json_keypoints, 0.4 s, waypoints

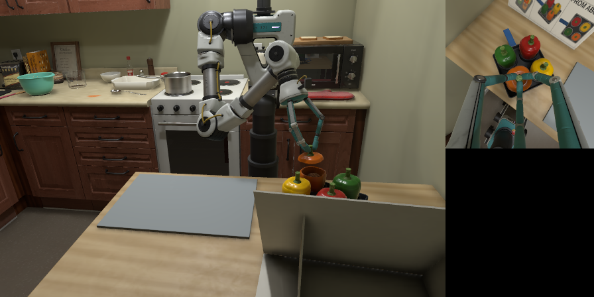R 481 101 155, 48 26 -84, 5 -96 -27, 9, tips 0 -13 199, 9 5 199, -9 5 198. Base. Camera 1356 -89 544, -91 -7 -40, -5 100 -4
{"arm": {"points": [423.9, 70.2, 255.5, 480.3, 115.4, 158.6, 481.8, 87.4, 150.7], "thumb": [0.0, -12.6, 198.5], "index": [8.7, 4.8, 199.1], "middle": [-9.0, 5.3, 198.4]}, "base": [0.0, 0.0, 0.000]}

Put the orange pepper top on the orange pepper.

{"arm": {"points": [423.5, 81.3, 253.1, 479.1, 123.9, 155.1, 480.4, 104.7, 149.6], "thumb": [0.0, -2.6, 194.8], "index": [-2.5, -4.9, 194.0], "middle": [2.3, -1.2, 194.0]}, "base": [0.0, -0.2, 0.000]}
